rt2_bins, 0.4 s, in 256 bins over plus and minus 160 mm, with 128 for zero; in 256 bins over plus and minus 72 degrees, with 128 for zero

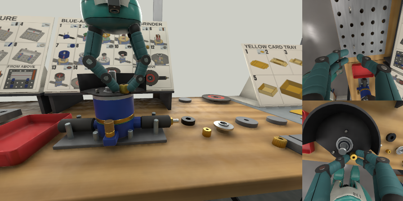R 400 22 121, 0 -5 -100, 21 -98 5, 13, tips 0 -15 144, 12 15 145, -12 14 146. L 373 452 195, 0 0 -100, 98 -17 0, 19, tips 0 19 145, 12 -18 146, -12 -18 147. Base. Head -6 16. Camera 190 -10 147, 96 -10 -27, -11 -99 0

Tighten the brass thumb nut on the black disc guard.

0 128 128 138 128 128 141 230 128 129 128 128 128 128 128 129 128 128 128 128 128 128 128 216 128 128 128 128 128 128 128 128 128 128 128 128 128 128
